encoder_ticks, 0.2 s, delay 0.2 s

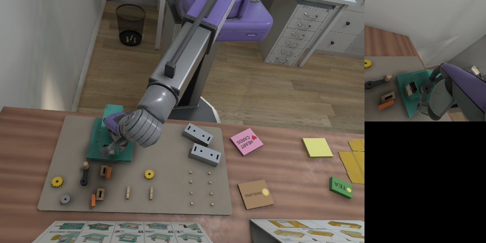R joints 36 83 199 -31 -102 121, 503 -450 114, 1 0 -100, -93 -37 -1, 3, tips 17 30 104, 18 64 105, 7 32 70, -8 28 65, -17 31 57. Torso joints 697. Base. Camera 885 -458 766, -52 28 -81, 23 96 18
2454,2993,199,1693,883,3425,3,17,30,104,18,64,105,7,32,70,-8,28,65,-17,31,57,697,0,0,2048

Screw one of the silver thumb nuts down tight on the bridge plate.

2472,2996,233,1761,780,3590,0,18,37,101,19,57,102,7,32,71,-8,28,63,-16,31,58,697,0,0,2048
